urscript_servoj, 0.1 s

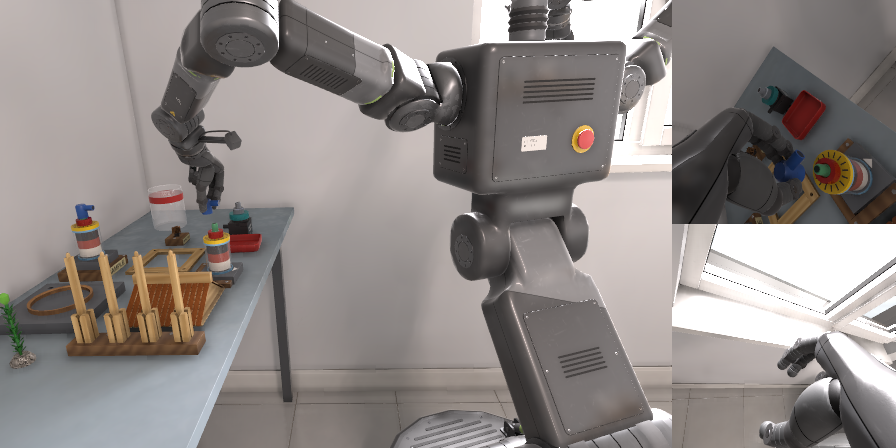R joints 6 128 36 133 107 -95 100, 289 -307 411, 0 0 -100, 67 -74 0, 60, tips 14 9 124, 24 84 125, 7 84 125, -10 40 66, -21 39 59. L joints 50 123 -76 106 142 -34 -76, 254 584 175, 10 18 -98, -88 48 0, 15, tips 16 -29 124, 24 -58 126, 6 -60 125, -10 -43 56, -22 -42 51. Torso joints 311. Base. Camera -706 568 419, 91 -26 -31, -29 -96 -3
servoj([0.1013, 2.2278, 0.6196, 2.3224, 1.8626, -1.6602, 1.7479]) # right
rq_move(96) # right
set_thumb([0.014, 0.009, 0.124]) # right
set_index([0.024, 0.084, 0.125]) # right
set_middle([0.007, 0.084, 0.125]) # right
set_ring([-0.010, 0.040, 0.066]) # right
set_little([-0.021, 0.039, 0.059]) # right
servoj([0.8659, 2.1449, -1.3331, 1.8469, 2.4775, -0.5975, -1.3208]) # left
rq_move(215) # left
set_thumb([0.016, -0.029, 0.124]) # left
set_index([0.024, -0.058, 0.126]) # left
set_middle([0.006, -0.060, 0.125]) # left
set_ring([-0.010, -0.043, 0.056]) # left
set_little([-0.022, -0.042, 0.051]) # left
set_torso([0.311])
set_base([0.000, 0.000, 0.0000])

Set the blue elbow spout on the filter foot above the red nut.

servoj([0.1023, 2.2273, 0.6197, 2.3230, 1.8630, -1.6609, 1.7481]) # right
rq_move(95) # right
set_thumb([0.015, 0.009, 0.124]) # right
set_index([0.024, 0.085, 0.125]) # right
servoj([0.8777, 2.1453, -1.3419, 1.8469, 2.4827, -0.6059, -1.3335]) # left
rq_move(254) # left
set_thumb([0.017, -0.046, 0.120]) # left
set_index([0.022, -0.049, 0.123]) # left
set_middle([0.006, -0.052, 0.122]) # left
set_ring([-0.010, -0.042, 0.056]) # left
set_little([-0.021, -0.041, 0.052]) # left
set_base([0.000, 0.000, 0.0001])
